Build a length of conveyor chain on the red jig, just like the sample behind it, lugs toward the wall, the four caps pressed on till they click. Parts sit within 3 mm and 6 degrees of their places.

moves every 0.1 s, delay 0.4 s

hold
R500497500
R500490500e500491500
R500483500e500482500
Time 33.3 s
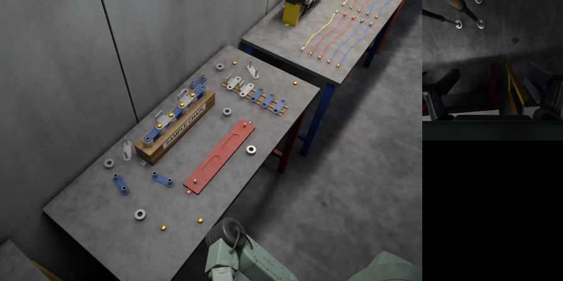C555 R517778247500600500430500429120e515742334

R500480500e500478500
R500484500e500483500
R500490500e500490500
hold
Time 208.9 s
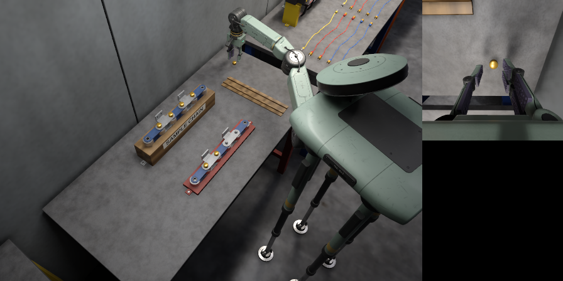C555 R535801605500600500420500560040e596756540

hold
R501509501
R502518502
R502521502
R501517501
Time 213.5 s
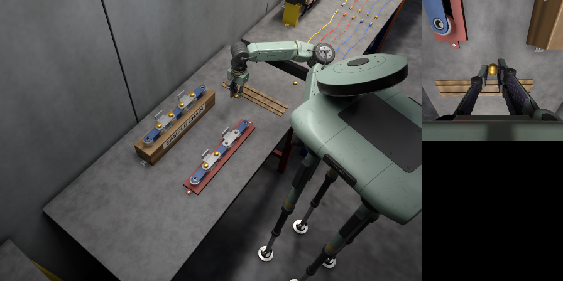C555 R533788518500600501420500560019e620740533

R498501445e465504505
R498508448e463505504
R498515464e472507504
R499518481
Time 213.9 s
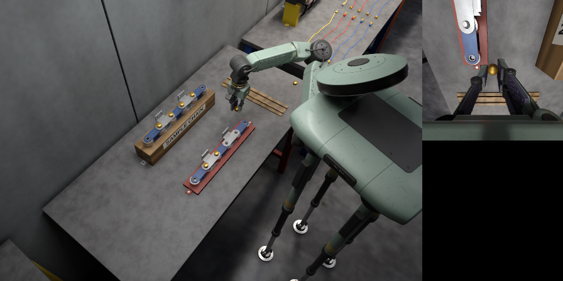C555 R532785495500600501420500560019e611737533

R500512493
hold
hold
hold
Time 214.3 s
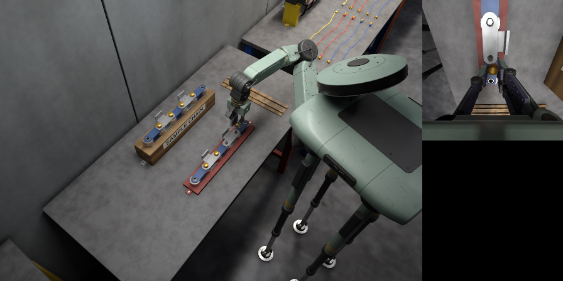C555 R532789477501600501420500560019e600738535

R498501500
R498503499
R498506499
R500509500
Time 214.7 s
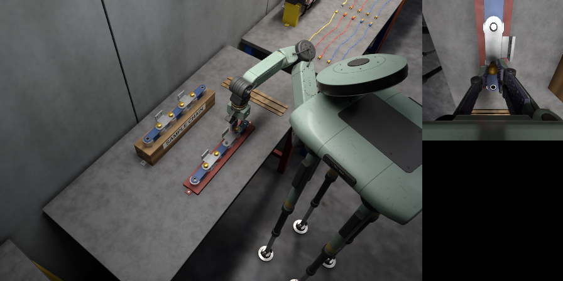C555 R532791476500600500420500560019e600739535

R500510500
R500510500
R500509500
R500509500
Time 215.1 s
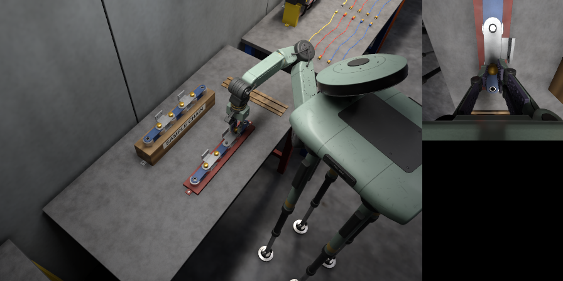C555 R531794476500600500420501560019e599739535

R499508500
R499508500500500500500
R499502500
R499497500
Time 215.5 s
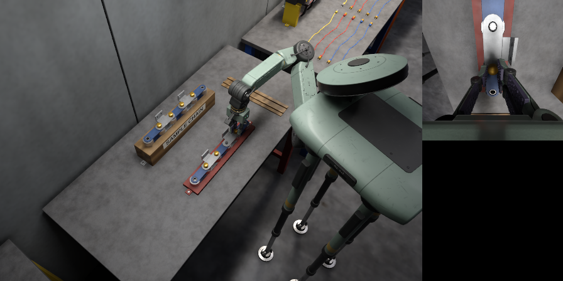C555 R531796476500600500420500560019e599740536

R499496499
hold
hold
R499496499500500500510
